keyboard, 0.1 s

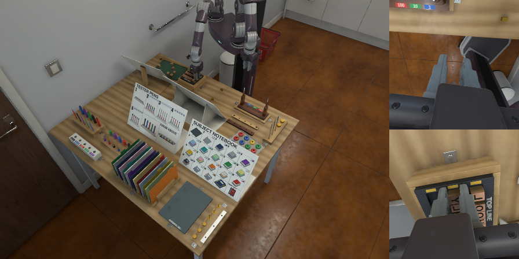R -23 1335 1602, 1 100 -1, -63 0 -78, 19. L 306 1151 1466, 1 100 0, -70 1 72, 23. Base. Camera 1420, -2 77 64, 100 3 0

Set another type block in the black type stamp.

R> a2 w1 x6
